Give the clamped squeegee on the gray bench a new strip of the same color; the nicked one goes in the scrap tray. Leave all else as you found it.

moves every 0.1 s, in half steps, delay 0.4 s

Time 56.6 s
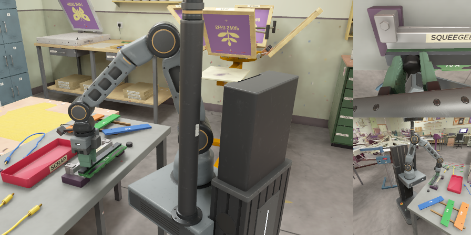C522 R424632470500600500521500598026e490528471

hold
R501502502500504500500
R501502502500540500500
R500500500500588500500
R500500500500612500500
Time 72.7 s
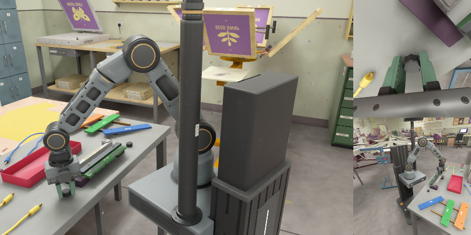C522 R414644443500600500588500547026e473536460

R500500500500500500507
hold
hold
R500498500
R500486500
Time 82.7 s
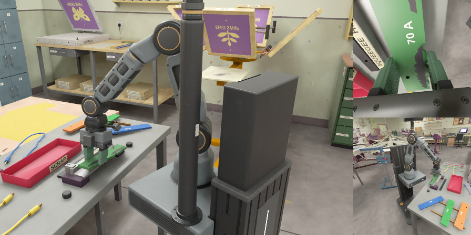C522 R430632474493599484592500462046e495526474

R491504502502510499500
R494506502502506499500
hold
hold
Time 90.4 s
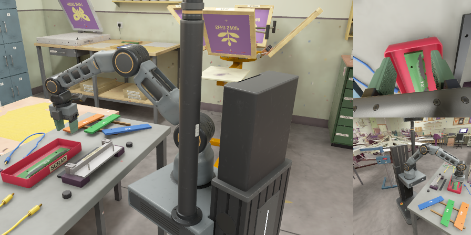C522 R390625527502600507594500465057e463547493

R538500607
R538502607498502501500
R537508598498502501500
R531522585497502502500
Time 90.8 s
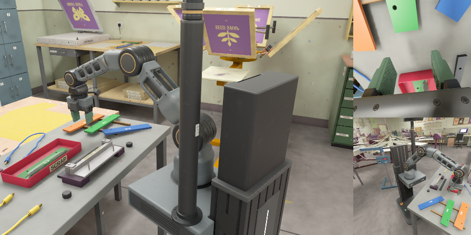C522 R399625550501600504593500464057e465550504

R521530560498502501500
R510534533
R503526510500500500500
R500512503
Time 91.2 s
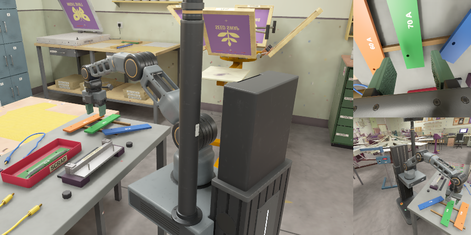C522 R407626573500600501593500463057e467558516

R500502500
hold
hold
R500512500
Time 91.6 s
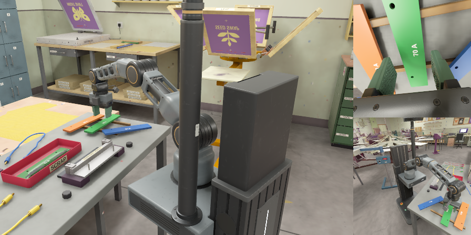C522 R410633582500600500593500462057e467565522

R500524500
R500534500
R498536501
R500530500
R500522500
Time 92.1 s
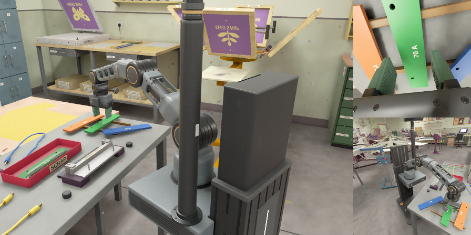C522 R410634582500600500593500462057e467565522

R500510500
hold
hold
hold
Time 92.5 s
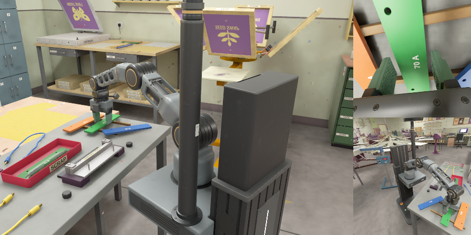C522 R410641582500600500593500462057e466568523

R500500500500500500492
hold
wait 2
R500500500500500500492
hold
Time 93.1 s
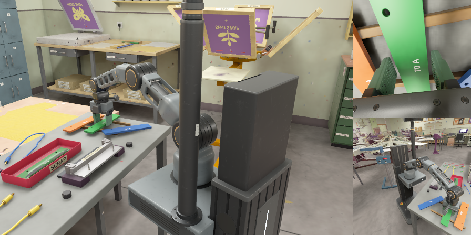C522 R410642582500600500593500462057e466568523

hold
hold
R500500500500500500492
hold
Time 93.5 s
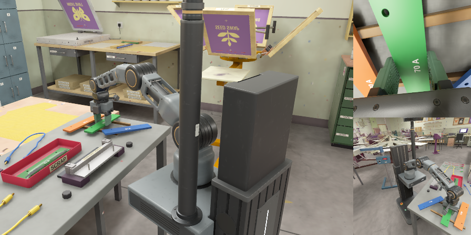C522 R410642582500600500593500462046e466568523

hold
R500482500
R500460500
R501432494
R505416483
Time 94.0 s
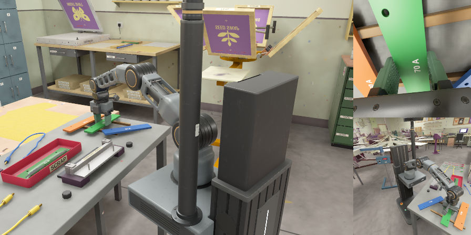C522 R410642582500600500593500462046e466568523

R513424452
R521446417
R527472392
R529490385
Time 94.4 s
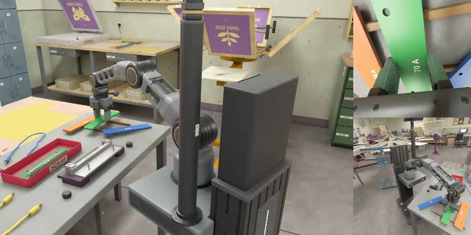C522 R410634582500600500593500462046e467565522

R531500384
R531500384
R530500382
R530500382
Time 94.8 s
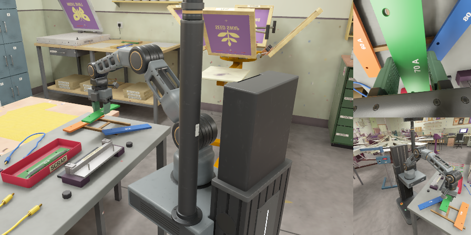C522 R414622565500600501593501462046e473548510

R531500384
R531500384
R530500382
R528500384
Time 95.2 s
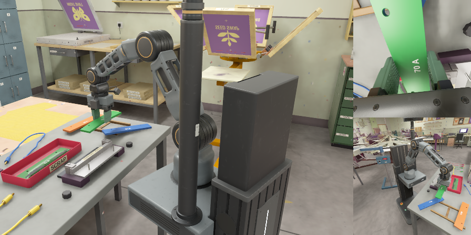C522 R420622540500600500593500462046e482535495

R529500385
R529502388
R524510405
R519518427
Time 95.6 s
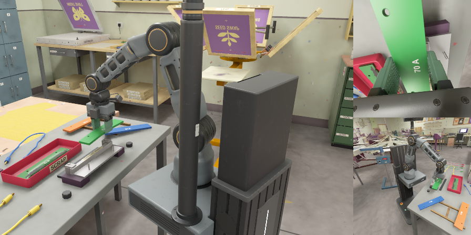C522 R427622515500600500593500462046e492528483

R509524457
R502524483
R499514496
R500504500
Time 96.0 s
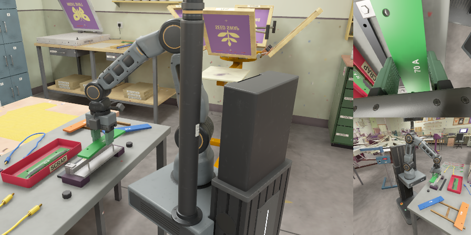C522 R433623491500600500593500462046e500525475

hold
hold
hold
hold
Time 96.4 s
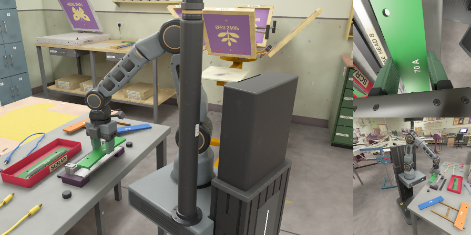C522 R434628486500600500593500462046e499525474

R500504500
R500510500
R500512500
R500512500
R500510500
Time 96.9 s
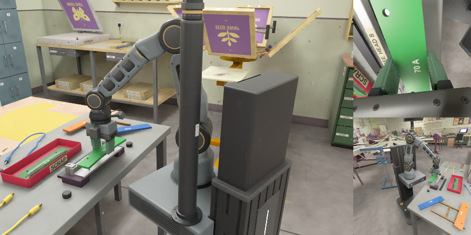C522 R434628486500600500593500462046e499525474

R500510500
R500512500
R500512500
hold
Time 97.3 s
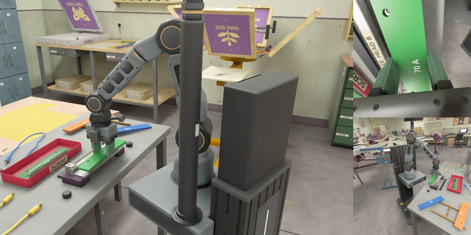C522 R434631486500600500593500462046e498526474

hold
hold
R500508500
R500516500
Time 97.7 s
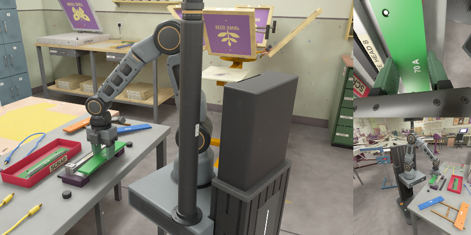C522 R434633486500600500593500462046e496526475

R500520500
R500518500
hold
hold
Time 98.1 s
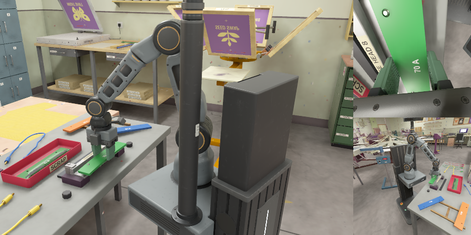C522 R434634486500600500593500462046e495526475

hold
R500500500500500500510
R500500500500500500509
hold
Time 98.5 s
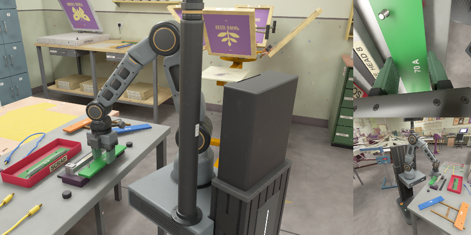C522 R434637486500600500593500462046e492527475

hold
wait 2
R500492500
R501474502
R488456504
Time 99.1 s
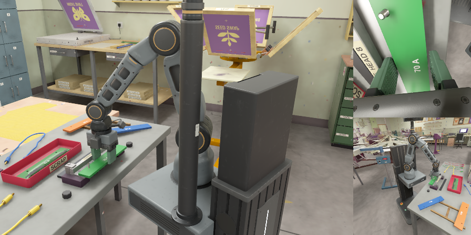C522 R434637486500600500593500462055e492527475

R465444510
R434452519
R407476527
R401508529
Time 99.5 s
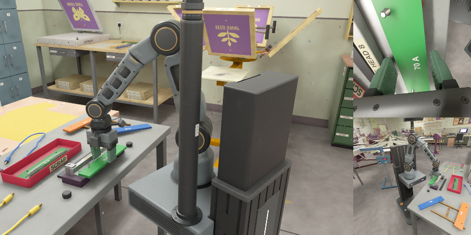C522 R434635486500600500593500462055e494526475

R413536525
R444548516
R473546508
R494532502
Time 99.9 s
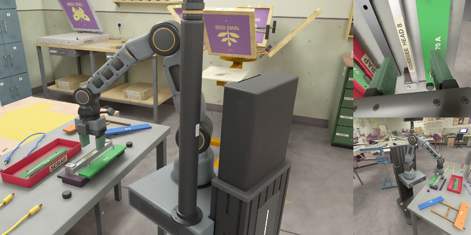C522 R421625490500600500593500462055e490528476

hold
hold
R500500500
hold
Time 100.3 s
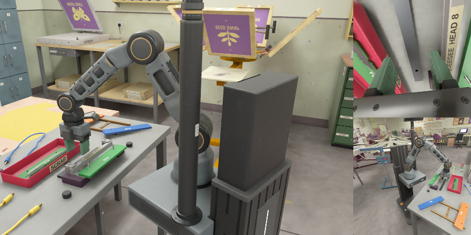C522 R408634494501600500593499462055e475535480

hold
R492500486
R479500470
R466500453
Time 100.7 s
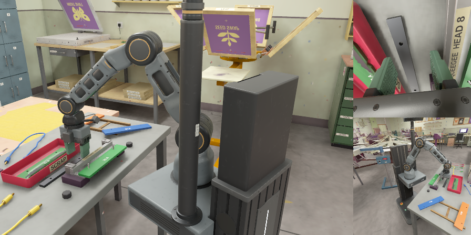C522 R408636494500600500593500462055e474535480

R460500442
R465500449
R474500464
R488500481
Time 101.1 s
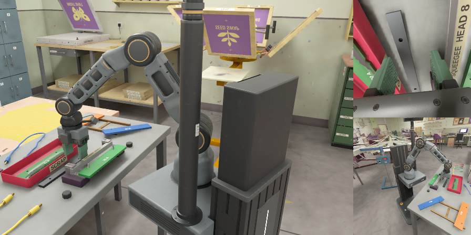C522 R406636491500600500593500462055e473536479

hold
hold
hold
R500512500500500500492
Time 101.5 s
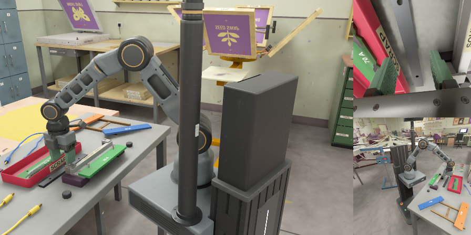C522 R398636480500600500593500462055e468539475

R500524500
R500534500
R501548502
R501556502
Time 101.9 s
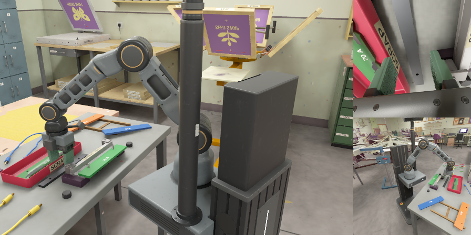C522 R398636479500600500593500462055e468539475

R509560498497498487492
R509560498
R516560495496498482493
R496502501499500498500
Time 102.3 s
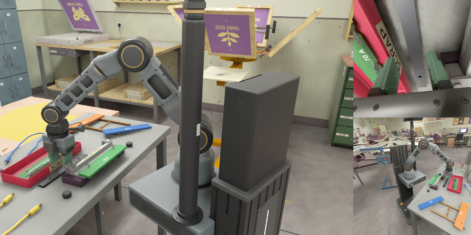C522 R397638480494600501592506462047e467539475

R497504500499500498506
R497508500
hold
hold
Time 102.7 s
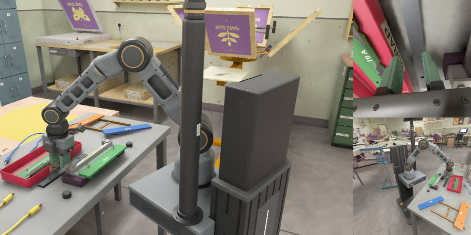C522 R396638480492600503592509462033e467539475

R500504500
hold
R503502500
hold
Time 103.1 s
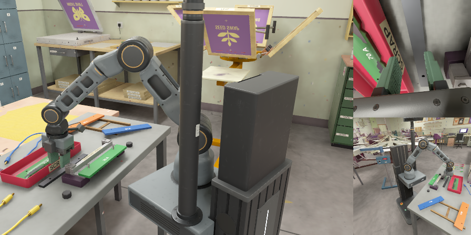C522 R395638480491600503592509462039e468539474

R504500502500500497492
R511498504499500496500
R517498505497500492500
R517510505497500490500
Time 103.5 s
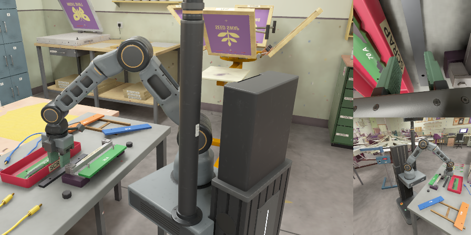C522 R395638480492600502592508462039e468539475

R510524503498500491500
R508538501498500491500
R508548501498500491500
R508556501499500488500
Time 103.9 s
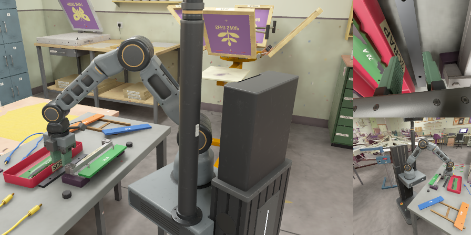C522 R398637481496600501592504462031e469538475

R508562501
R508562501
R494504502499500498500
hold
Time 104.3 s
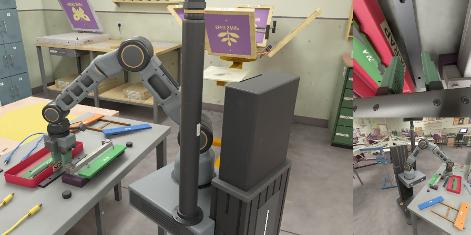C522 R398638481496600501592504462031e467539475

R496508501
hold
hold
R503508500
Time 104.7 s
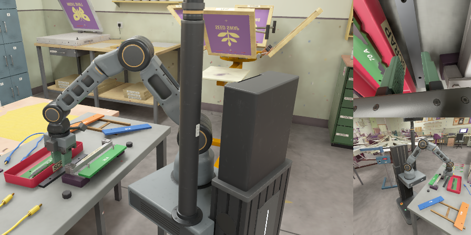C522 R397637481494600501592506462031e469539475

R503506500
R503504500500500497500
hold
R502500499
R502494499
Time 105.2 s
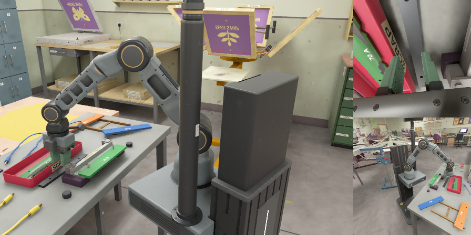C522 R396637481495600501592505462031e468539475

R500490500
R500486500
R503490500499500498500
R509496498499500496500
R514502499499500493500
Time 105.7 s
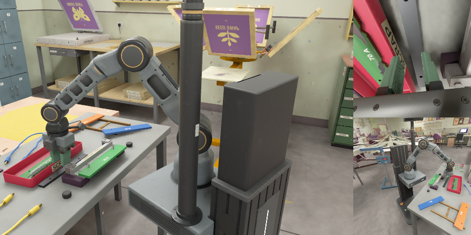C522 R397637481496600501592504462031e468539475

R516504498499500493500
R510504497
R504502499
hold
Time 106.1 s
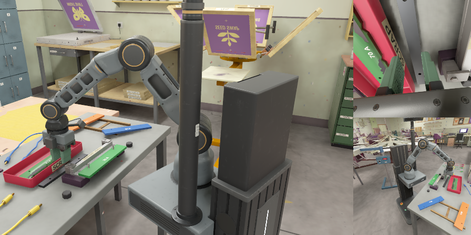C522 R398635481498600501593502462031e469538475

hold
hold
R500502500
R497508500498498501500
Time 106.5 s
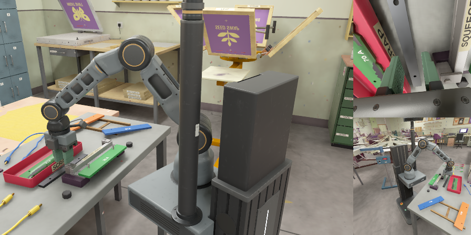C522 R400636480501600500593499462031e469538475

R497512500
R498512501
R498510501
R498510501
R498510501
R497512502
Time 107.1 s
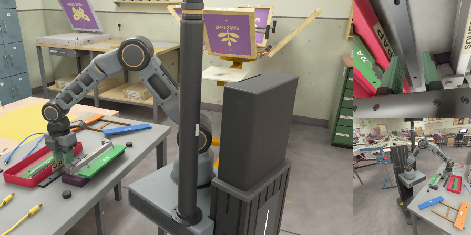C522 R399637480500600500593500463031e469539475

R494510502
R494508502
R494506502
R492504503
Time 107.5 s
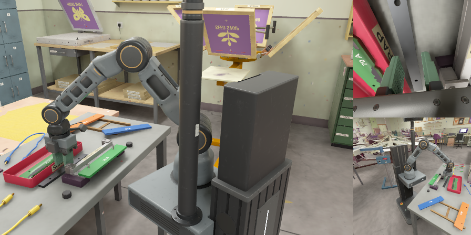C522 R399639481500600500593500463031e467540475

R491502505
R491500505
R492500503
hold
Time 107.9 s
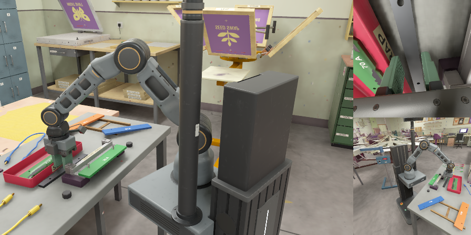C522 R398641481500600500593500463031e466541476

hold
hold
R503500498
R508500497
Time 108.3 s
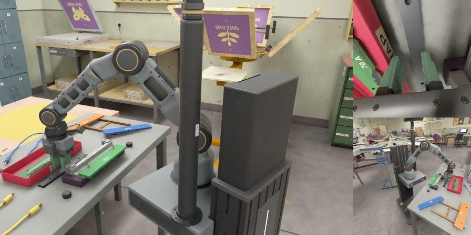C522 R396641482500600500593500463031e464542476

R510502497
R510504497
R506506498
R503508498
R502512499
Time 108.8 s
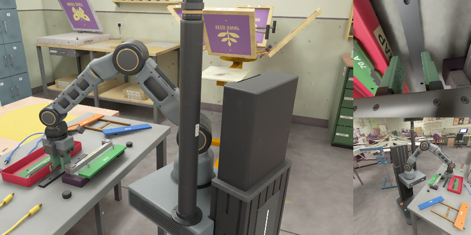C522 R397641481500600500593500463031e465542476

R502512499
R503512500
R501510502
R500508500
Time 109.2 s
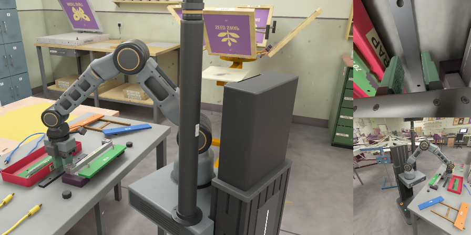C522 R398643481500600500593500463031e465541476

hold
hold
R500500500500500500492
hold
